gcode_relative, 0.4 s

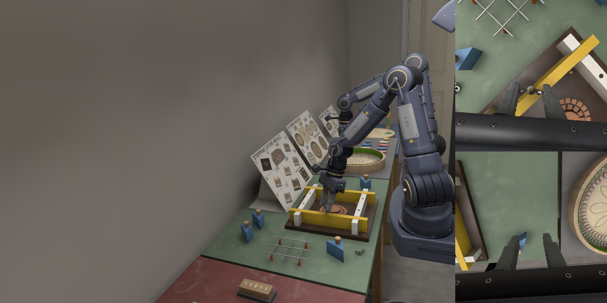R 391 -331 1017, 0 0 -100, -1 -100 0, 36. L 389 131 935, 23 21 -95, 67 -75 0, 34. Base. Camera 100 1275 1564, 49 -82 -30, -87 -48 -13

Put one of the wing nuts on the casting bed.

T1 G91 G1 X0.0 Y-0.5 Z-0.2 A0.1 B0.1 C0.1 S35.7
T2 G91 G1 X1.3 Y-13.7 Z-10.7 A0.5 B0.2 C0.8 S0.4
